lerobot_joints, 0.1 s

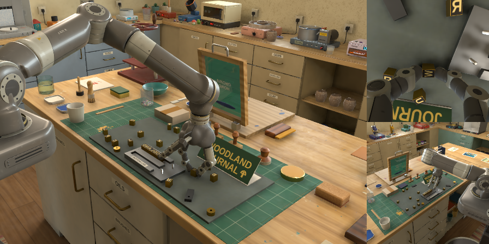R joints -16 75 -65 101 57 78 168, 539 -258 40, 0 5 -100, 0 100 5, 18, tips 0 -21 176, 30 121 160, 0 20 178, -30 125 157. Torso joints 878. Base. Camera -332 -832 693, 74 53 -42, 59 -81 2
{"j1.pos": -15.6, "j2.pos": 75.1, "j3.pos": -64.8, "j4.pos": 100.7, "j5.pos": 57.1, "j6.pos": 78.2, "j7.pos": 168.3, "grip.pos": 12, "thumb_x.pos": 0.0, "thumb_y.pos": -20.7, "thumb_z.pos": 176.2, "index_x.pos": 30.3, "index_y.pos": 121.2, "index_z.pos": 160.2, "middle_x.pos": 0.0, "middle_y.pos": 20.5, "middle_z.pos": 178.4, "ring_x.pos": -30.3, "ring_y.pos": 124.7, "ring_z.pos": 156.8, "t1.pos": 877.9, "forward.pos": 0.0, "left.pos": 0.0, "turn_left.pos": 0.0}

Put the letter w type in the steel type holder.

{"j1.pos": -15.6, "j2.pos": 75.1, "j3.pos": -64.8, "j4.pos": 100.7, "j5.pos": 57.2, "j6.pos": 78.2, "j7.pos": 168.3, "grip.pos": 1, "thumb_x.pos": 0.0, "thumb_y.pos": -11.3, "thumb_z.pos": 171.7, "index_x.pos": 30.3, "index_y.pos": 119.1, "index_z.pos": 161.2, "middle_x.pos": 0.0, "middle_y.pos": 3.5, "middle_z.pos": 171.3, "ring_x.pos": -30.3, "ring_y.pos": 118.2, "ring_z.pos": 162.3, "t1.pos": 878.0, "forward.pos": 0.0, "left.pos": 0.0, "turn_left.pos": 0.0}
